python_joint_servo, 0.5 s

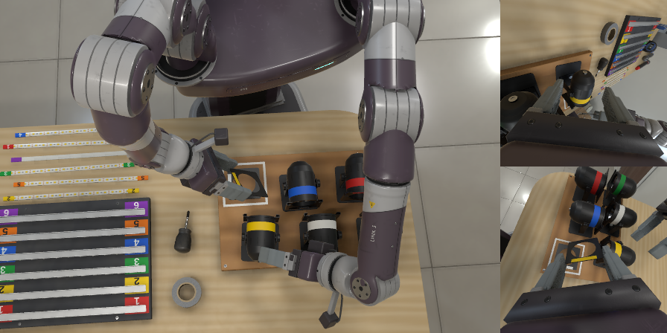R joints 31 23 27 137 -90 -41 135, 298 -164 123, 26 60 -75, 93 6 37, 69. L joints -21 67 14 44 -138 -77 -23, 471 -129 105, -46 -52 -72, -26 -70 67, 74. Torso joints 742. Base. Camera 581 -241 1203, -27 10 -96, 32 95 1
right.servo_j([0.546, 0.404, 0.464, 2.395, -1.565, -0.707, 2.356])
right.gripper.move(0.069)
left.servo_j([-0.375, 1.171, 0.246, 0.765, -2.410, -1.351, -0.394])
left.gripper.move(0.074)
torso.move(0.742)
base.move(0.000, 0.000, 0.000)

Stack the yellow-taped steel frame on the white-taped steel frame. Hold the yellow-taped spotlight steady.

right.servo_j([0.820, 0.942, 0.405, 2.123, -1.941, -0.959, 2.731])
right.gripper.move(0.058)
left.servo_j([-0.374, 1.170, 0.247, 0.766, -2.410, -1.352, -0.395])
